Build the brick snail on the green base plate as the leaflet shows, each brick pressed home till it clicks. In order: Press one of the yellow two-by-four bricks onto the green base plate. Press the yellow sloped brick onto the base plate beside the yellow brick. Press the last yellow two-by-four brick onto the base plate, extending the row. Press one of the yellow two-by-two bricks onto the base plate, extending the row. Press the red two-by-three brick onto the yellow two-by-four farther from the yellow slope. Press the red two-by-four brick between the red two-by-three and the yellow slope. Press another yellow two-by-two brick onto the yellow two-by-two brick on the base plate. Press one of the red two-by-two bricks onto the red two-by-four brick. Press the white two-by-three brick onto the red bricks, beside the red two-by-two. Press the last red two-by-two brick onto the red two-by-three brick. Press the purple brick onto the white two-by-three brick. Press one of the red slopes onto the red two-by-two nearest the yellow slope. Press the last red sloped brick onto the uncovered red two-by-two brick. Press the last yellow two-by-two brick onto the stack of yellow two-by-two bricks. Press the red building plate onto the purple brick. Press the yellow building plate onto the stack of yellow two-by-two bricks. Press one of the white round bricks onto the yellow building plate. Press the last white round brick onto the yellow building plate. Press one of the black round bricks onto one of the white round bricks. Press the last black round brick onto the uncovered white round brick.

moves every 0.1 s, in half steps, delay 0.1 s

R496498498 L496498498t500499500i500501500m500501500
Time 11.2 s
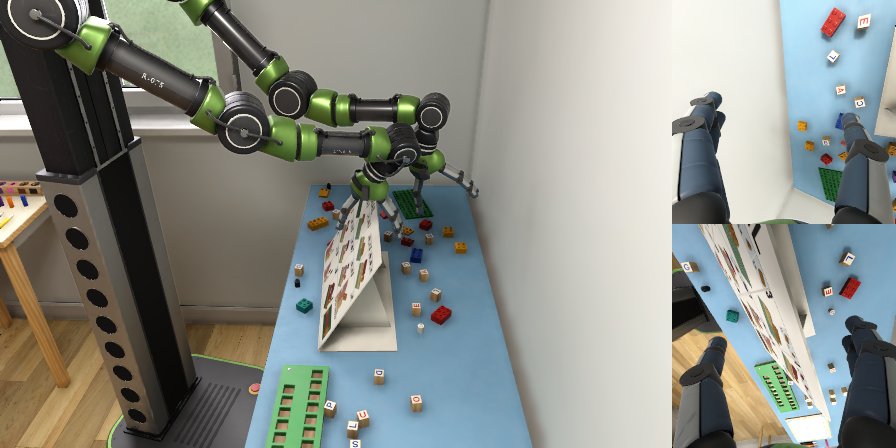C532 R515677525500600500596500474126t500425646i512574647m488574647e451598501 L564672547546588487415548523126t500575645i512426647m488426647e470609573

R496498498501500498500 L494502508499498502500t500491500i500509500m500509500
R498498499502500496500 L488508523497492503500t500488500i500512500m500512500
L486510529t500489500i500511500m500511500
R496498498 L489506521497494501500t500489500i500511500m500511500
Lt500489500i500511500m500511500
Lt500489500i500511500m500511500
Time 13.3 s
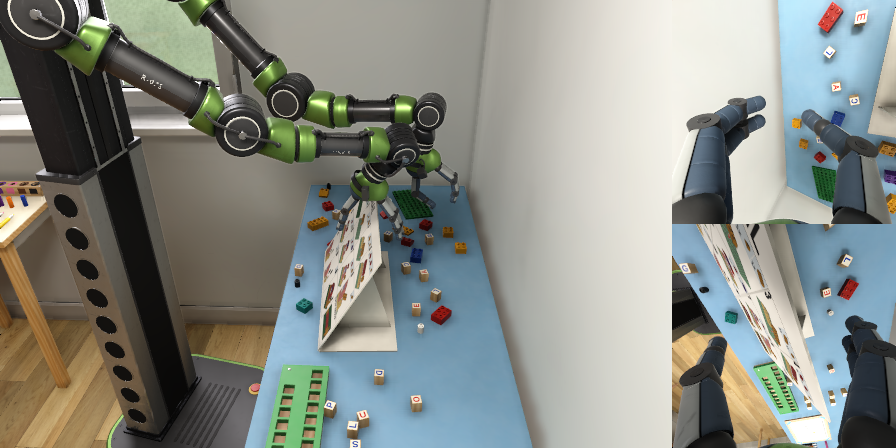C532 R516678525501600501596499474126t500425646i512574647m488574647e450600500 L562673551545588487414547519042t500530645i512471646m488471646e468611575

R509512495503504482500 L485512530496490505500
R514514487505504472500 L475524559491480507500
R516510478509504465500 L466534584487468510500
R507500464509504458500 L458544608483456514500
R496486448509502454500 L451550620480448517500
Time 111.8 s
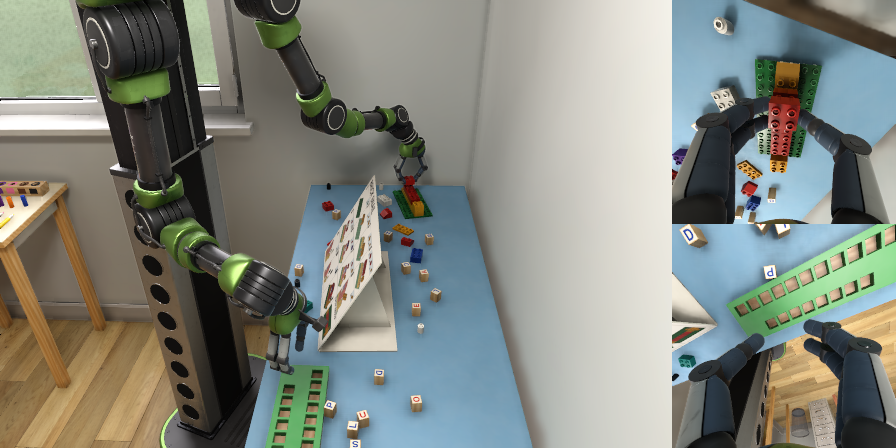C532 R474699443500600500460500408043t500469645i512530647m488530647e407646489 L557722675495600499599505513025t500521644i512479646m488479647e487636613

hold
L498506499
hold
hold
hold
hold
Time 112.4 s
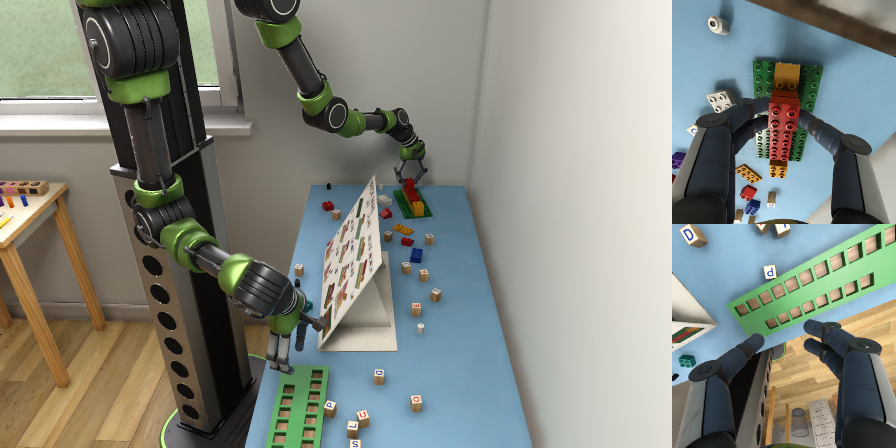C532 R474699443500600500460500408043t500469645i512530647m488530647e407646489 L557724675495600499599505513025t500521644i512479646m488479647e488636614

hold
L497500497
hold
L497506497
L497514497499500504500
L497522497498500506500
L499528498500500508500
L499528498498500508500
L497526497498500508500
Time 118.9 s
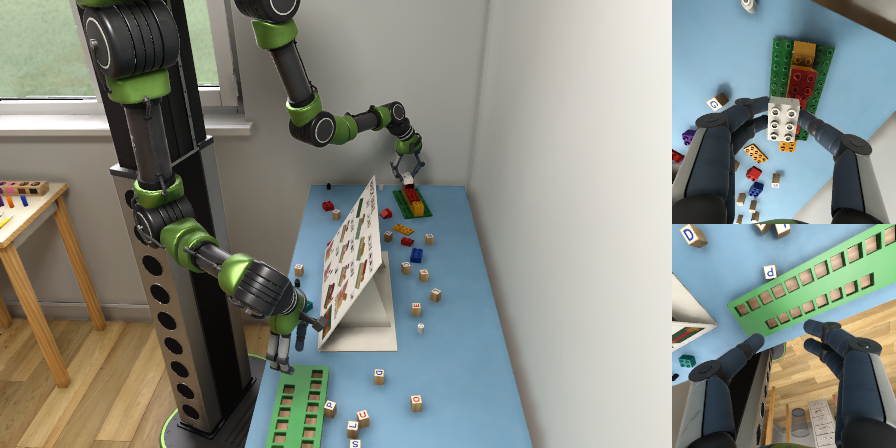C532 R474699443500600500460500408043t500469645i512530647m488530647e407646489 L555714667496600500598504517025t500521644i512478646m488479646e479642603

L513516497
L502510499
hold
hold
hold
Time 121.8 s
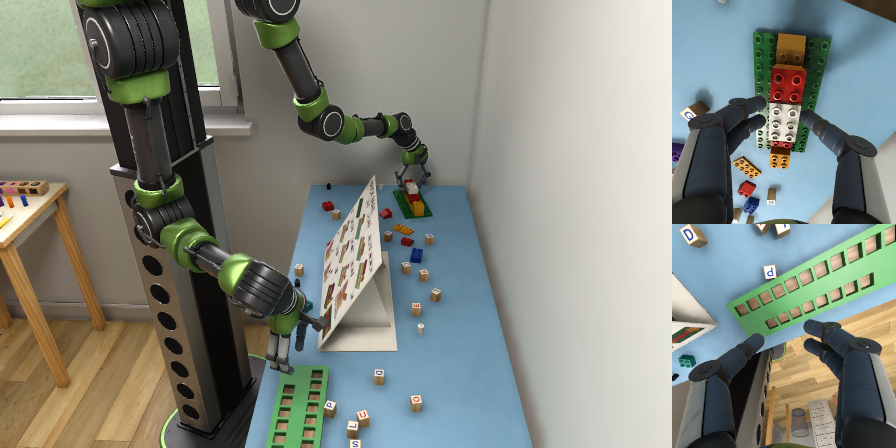C532 R474699443500600500460500408043t500469645i512530647m488530647e407646489 L558724667495600501599505514038t500528645i512472647m488472647e485639607

L506464500499500498500
L518460496499500496500t500501500
L531468494498500491500
L535484493498500491500
L533498494498498491500
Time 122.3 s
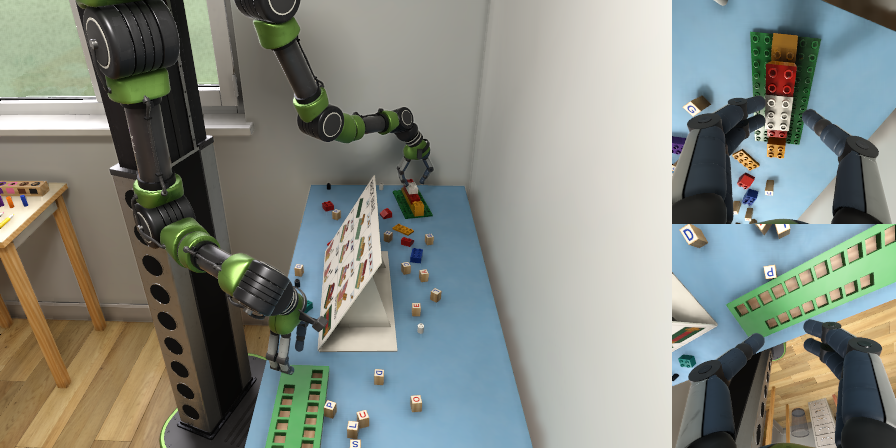C532 R473699443500600500460500408043t500469645i512530647m488530647e407646489 L561719667497600501599503514040t500529645i512472647m488472647e485639607

L519510497
L509518498
L501524498
L497528497
L495532497
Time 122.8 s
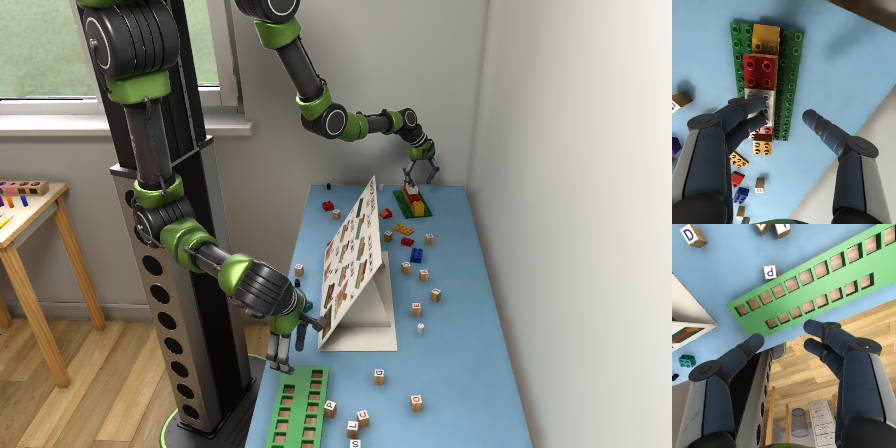C532 R473699443500600500460500408043t500469645i512530647m488530647e407646489 L565720667500600500599500515040t500529645i512472646m488472646e487638608

L497534497i500499501m500499501
L497530497m500498501
L497526497
L495508497i500499502m500498502
L495492497
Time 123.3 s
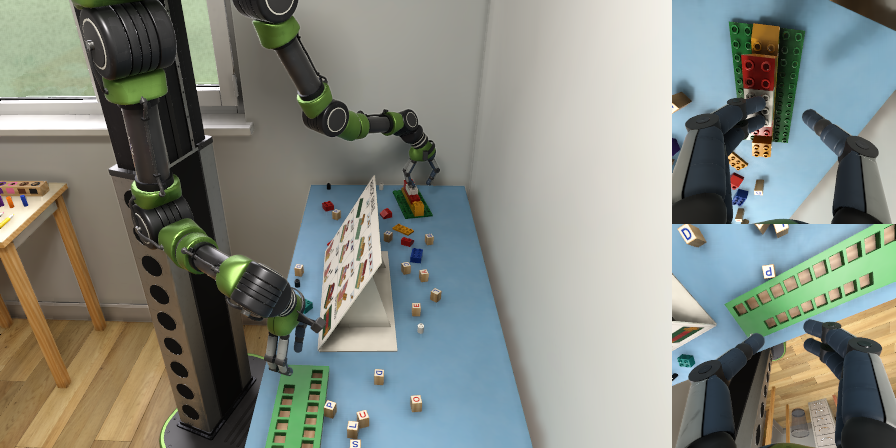C532 R473699442501600500460501408043t500469645i512530647m488530647e407646489 L565721667499600501599501515040t500529645i512472645m488472645e489637610

L495488497i500498502
hold
hold
hold
L496494499i500501499m500501499
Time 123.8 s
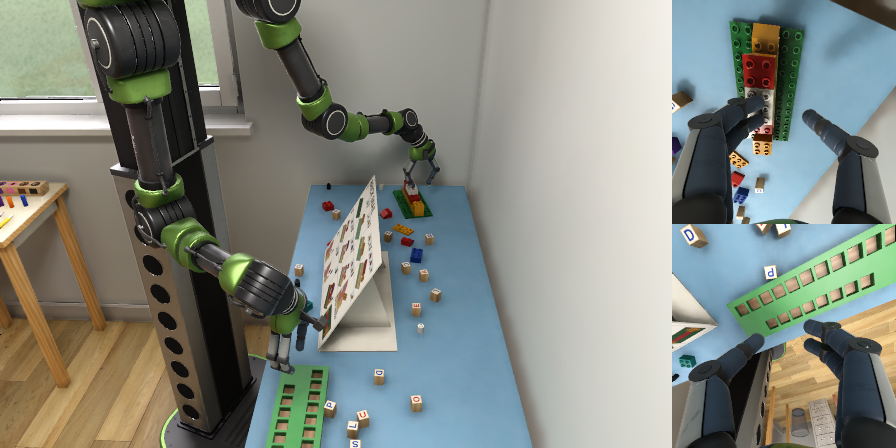C532 R474699443500600500460500408043t500469645i512530647m488530647e407646489 L565720667500600500599500515042t500529645i512471647m488470647e487638608

hold
L498496501t500502500i500499499m500499499
L494486500
L486474498500504500500m500499500
L458470495500514500500
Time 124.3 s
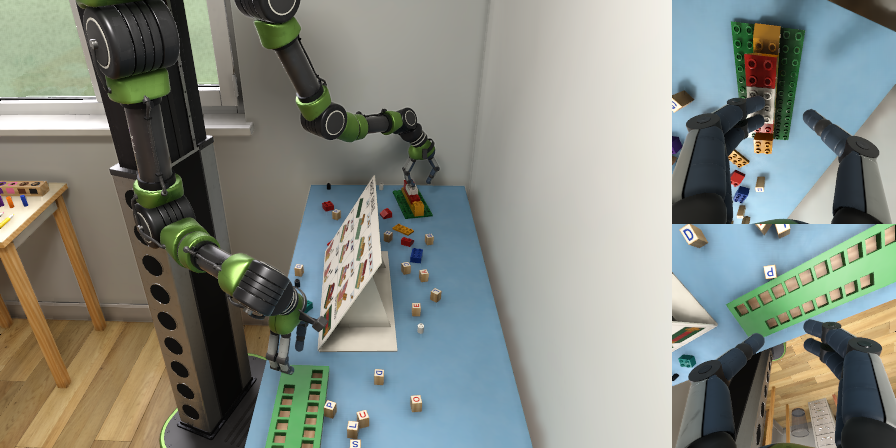C532 R474699443500600500460500408043t500469645i512530647m488530647e407646489 L565719667500600500599500515043t500531645i512470646m488470646e486639607

L430476492500526500500
L399490490500542500500
L381502489500556500500
L373512487500566500500
L373516487500568500500
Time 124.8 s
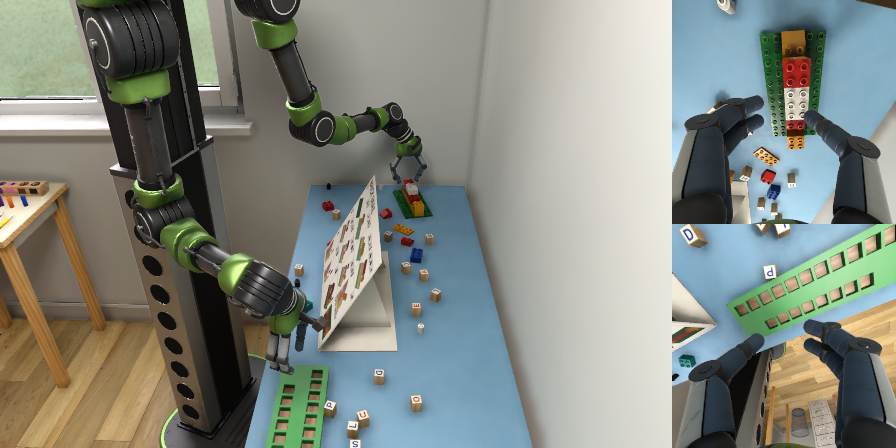C532 R473699443500600500460500408043t500469645i512530647m488530647e407646489 L549716665500600500600500491044t500531645i512470646m488470646e475643602

L381516487500562500500
L395514489500552500500
L418510491500538500500
L440508492498524499500
L464504497
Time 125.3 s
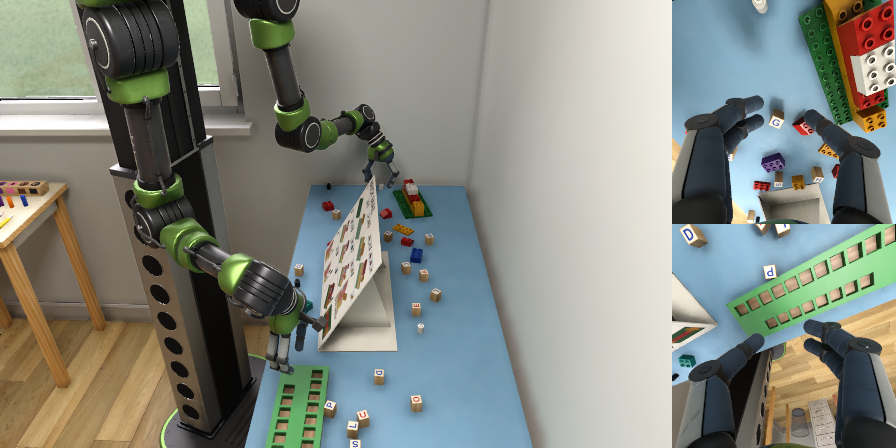C532 R473699443500600500460500408043t500469645i512530647m488530647e407646489 L528719663501600501589500455044t500531645i512470646m488470646e468645598

L482502497500506500500
hold
hold
hold
R498498499 L498498499
R498490499e500490500 L498488499e501488502
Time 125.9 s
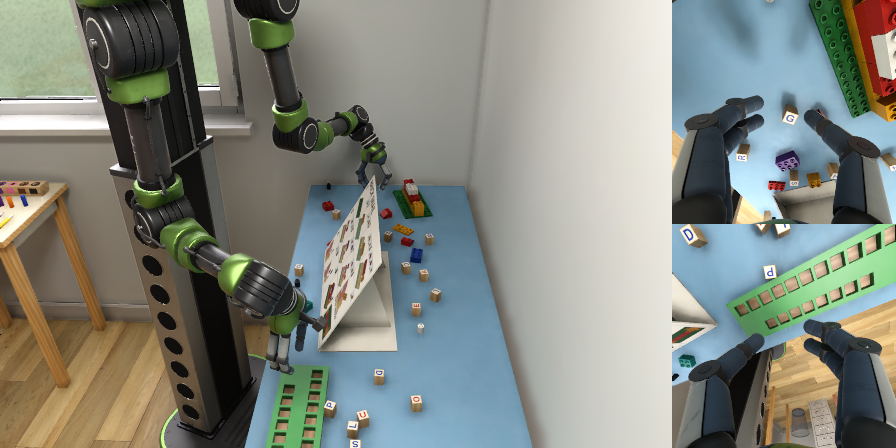C532 R473699443500600500460500408043t500469645i512530647m488530647e407646489 L525720663501600500588500452044t500531645i512470646m488470646e467645598

R498472499e500472500 L498472499e501472502
R498454499e500456500 L498452499e499456502
R498442499e500446500 L498442499e500446500
R498440499e500442500 L498440499e500442500
R498450499e500446500 L496448499e501444502
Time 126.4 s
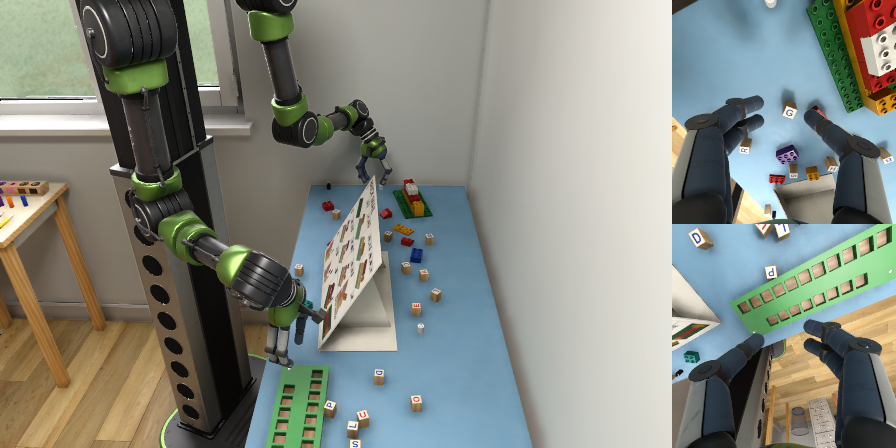C532 R474693443500600500460500408043t500469645i512530647m488530647e407640489 L525714663501600500588500452044t500531645i512470646m488470646e467639598

R498466499e500462500 L498464499e501460502
R498484499 L498482499
hold
hold
hold
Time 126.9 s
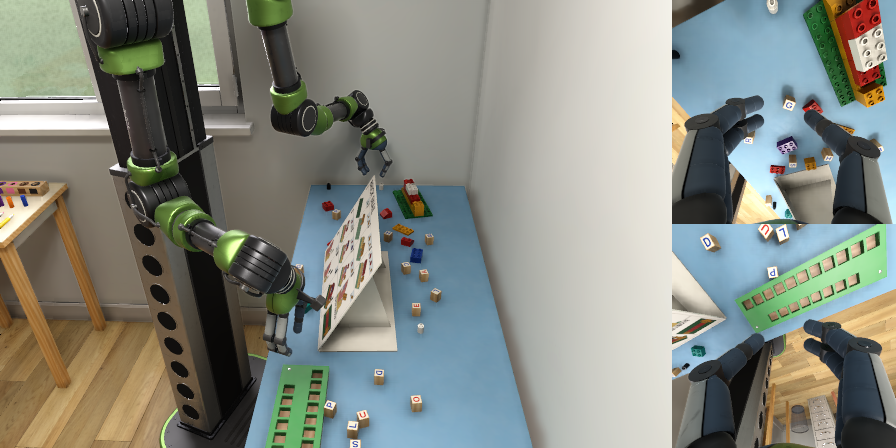C532 R474687443500600500460500408043t500469645i512530647m488530647e407633489 L525707663501600500588500452044t500531645i512470646m488470646e467632598

L484504498500504500500
L468512498500510500500
L441524495500520500500
L421536494500532500500
L401546490499546502500
L389552489499556502500
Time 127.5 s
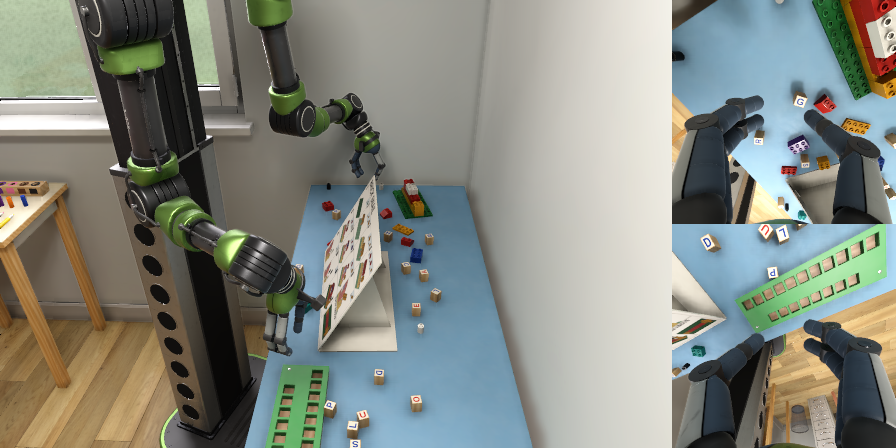C532 R474687443500600500460500408043t500469645i512530647m488530647e407633489 L518711662501600500583500444044t500531645i512470646m488470646e466632597

L383554488499562502500
L381554487500562500500
L389550489500556500500
L401546490498546501500
L423536492498534501500
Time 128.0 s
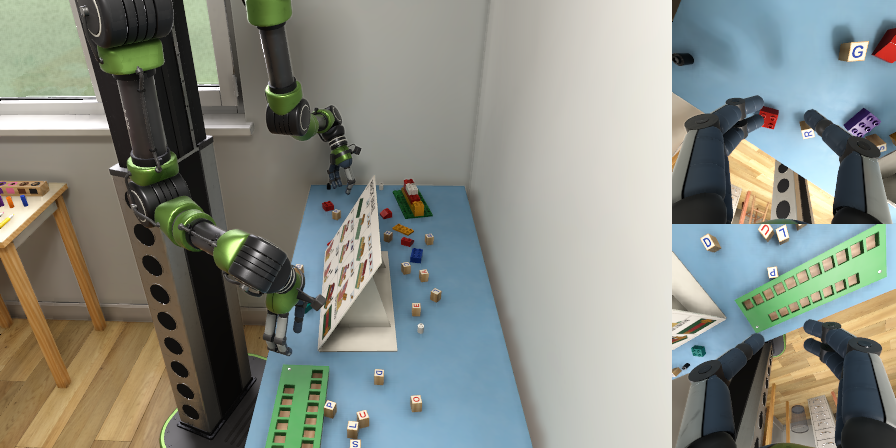C532 R474687443500600500460500408043t500469645i512530647m488530647e407633489 L493722660501600500552500415044t500531645i512470646m488470646e463632599

L444526493499522502500
L466514495
L482506497
hold
L496500499500502500500
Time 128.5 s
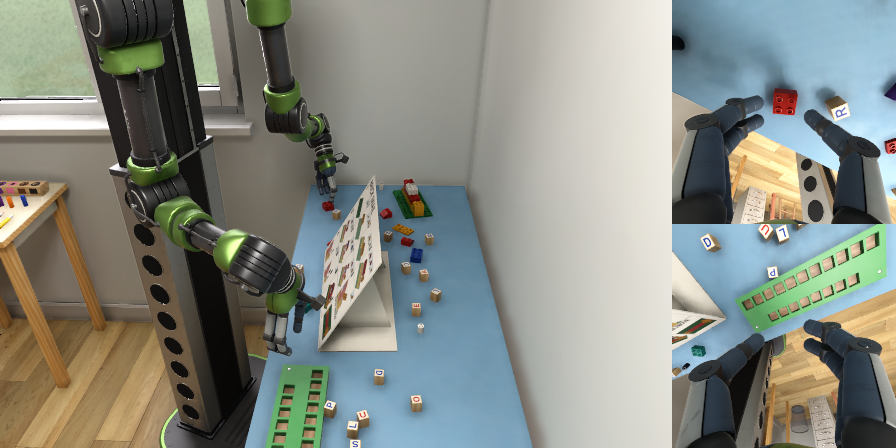C532 R473687443500600500460500408043t500469645i512530647m488530647e407633489 L484727659500600500541500409044t500531645i512470646m488470646e462632600

hold
hold
hold
L501508498
L499518498
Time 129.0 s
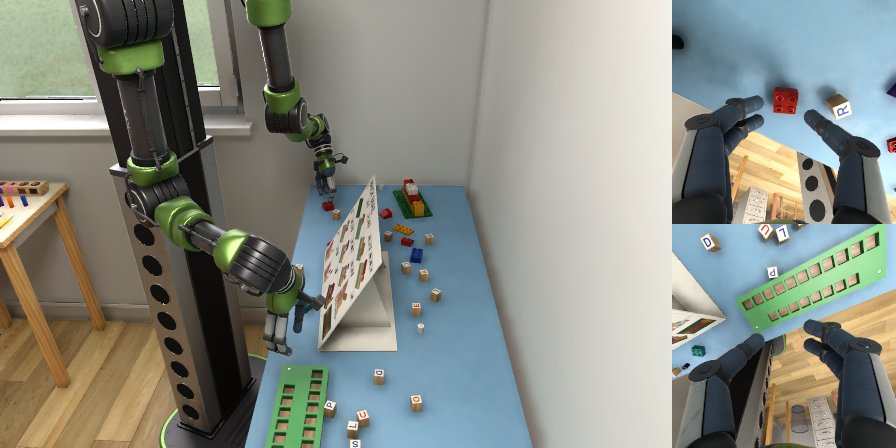C532 R474687443500600500460500408043t500469645i512530647m488530647e407633489 L484727659500600500540500409044t500531645i512470646m488470646e462632600

L499526498
L499530498
L501530498
L500528500
L500524500
